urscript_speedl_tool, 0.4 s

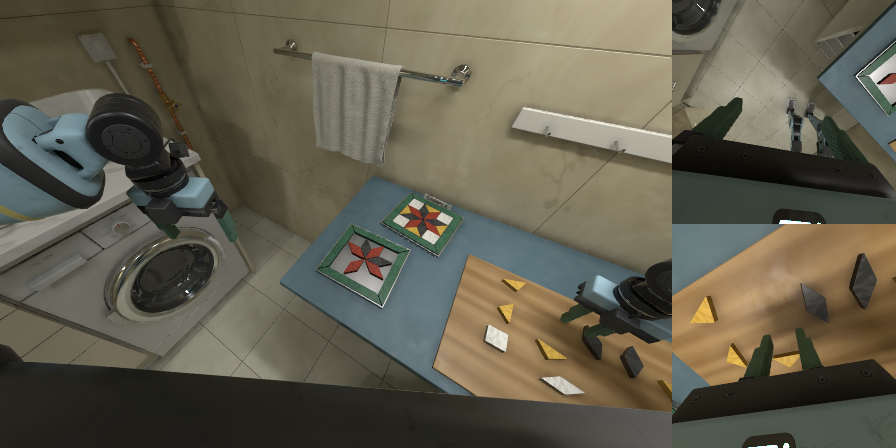R 526 507 158, 0 100 0, 70 0 -71, 33. L -264 343 279, 0 100 0, 100 0 -6, 110. Base. Camera 1353, 0 75 66, 100 0 0

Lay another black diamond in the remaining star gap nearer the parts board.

speedl(in_tool([0.065, 0.209, 0.004, 0.00, 0.01, 0.45]), a=5) # right
rq_move(179) # right
speedl(in_tool([0.000, 0.000, 0.000, 0.00, 0.00, 0.00]), a=5) # left
rq_move(0) # left
set_base([0.000, 0.000, 0.000])
